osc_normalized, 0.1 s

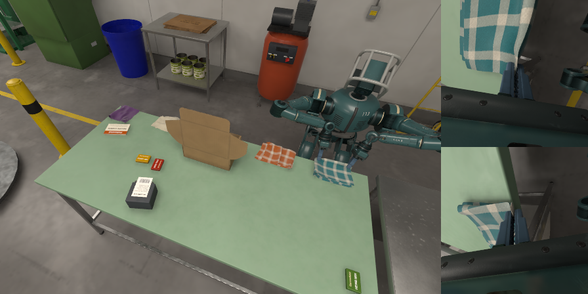R 348 -110 842, 44 9 -89, -90 0 -44, 4. L 345 61 843, 42 -22 -88, -90 2 -43, 4. Base. Camera 1364 -392 1857, -64 -22 -74, -36 93 2

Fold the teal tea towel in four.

[0.004, 0.005, 0.017, -0.001, -0.016, 0.002, 1.00, 0.000, 0.000, 0.000, 0.000, 0.000, 0.000, 0.99, 0.000, 0.000, 0.000]
